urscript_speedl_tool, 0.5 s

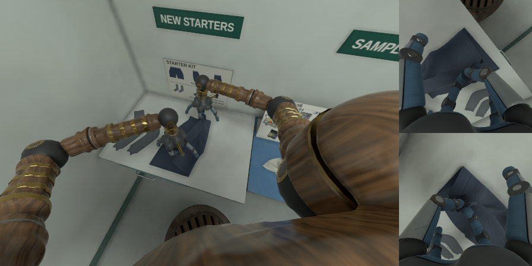R 18 797 676, 0 100 0, -30 0 -96, 1, tips 0 -18 175, 115 0 177, 1 2 173, -116 0 177. L -126 740 377, 0 100 0, -30 0 -95, 0, tips 0 9 179, 116 0 177, -1 -11 180, -116 0 177. Base. Head -22 56. Camera 1738, 0 83 55, 100 0 0

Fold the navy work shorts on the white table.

speedl(in_tool([-0.083, -0.002, 0.049, 0.00, 0.00, 0.00]), a=5) # right
rq_move(255) # right
set_thumb([0.000, 0.000, 0.000]) # right
set_index([0.000, 0.000, 0.000]) # right
set_middle([0.000, 0.000, 0.000]) # right
set_ring([0.000, 0.000, 0.000]) # right
speedl(in_tool([-0.145, 0.003, 0.080, 0.00, -0.01, 0.00]), a=5) # left
rq_move(255) # left
set_thumb([0.000, 0.000, 0.000]) # left
set_index([0.000, 0.000, 0.000]) # left
set_middle([0.000, 0.000, 0.000]) # left
set_ring([0.000, 0.000, 0.000]) # left
set_base([0.000, 0.000, 0.000])
set_head([0.00, 0.00])
